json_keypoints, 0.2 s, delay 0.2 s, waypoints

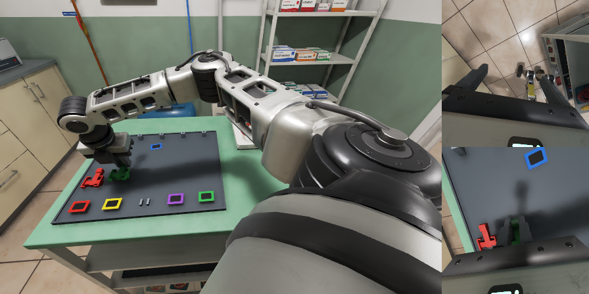R 549 -210 906, 19 -23 -95, -76 -65 0, 15. L 421 358 1068, 0 0 -100, 0 -100 0, 110. Base. Head -55 40. Camera 89 -70 1286, 44 -63 -64, -82 -57 0
{"right": {"points": [526.2, -183.1, 1020.8, 562.7, -198.6, 906.2, 535.9, -221.5, 906.2]}, "left": {"points": [420.5, 358.4, 1188.2, 420.6, 293.3, 1068.2, 420.6, 423.3, 1068.1]}, "base": [0.0, 0.0, 0.000], "head": [-0.958, 0.695]}

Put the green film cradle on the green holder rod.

{"right": {"points": [516.7, -197.7, 1034.9, 548.2, -217.9, 920.5, 532.9, -231.1, 920.3]}, "left": {"points": [420.0, 358.3, 1188.7, 420.1, 293.2, 1068.8, 420.2, 423.2, 1068.6]}, "head": [-0.951, 0.695]}
